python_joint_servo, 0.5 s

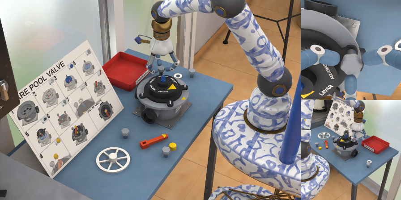R joints -35 28 -47 107 24 55 86, 492 -15 129, 0 0 -100, -32 -95 0, 35, tips 0 -25 133, 22 13 132, -22 12 133. Torso joints 489. Base. Camera -188 1262 1195, 38 -66 -64, -87 -49 0
arm.servo_j([-0.618, 0.487, -0.823, 1.869, 0.425, 0.969, 1.505])
arm.gripper.move(0.035)
arm.move_thumb(0.000, -0.025, 0.133)
arm.move_index(0.022, 0.013, 0.132)
arm.move_middle(-0.022, 0.012, 0.133)
torso.move(0.489)
base.move(0.000, 0.000, 0.000)

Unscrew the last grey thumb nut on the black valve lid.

arm.servo_j([-0.713, 0.544, -0.962, 1.868, 0.521, 1.008, 2.071])
arm.gripper.move(0.024)
arm.move_thumb(0.000, -0.020, 0.133)
arm.move_index(0.018, 0.011, 0.132)
arm.move_middle(-0.017, 0.009, 0.133)
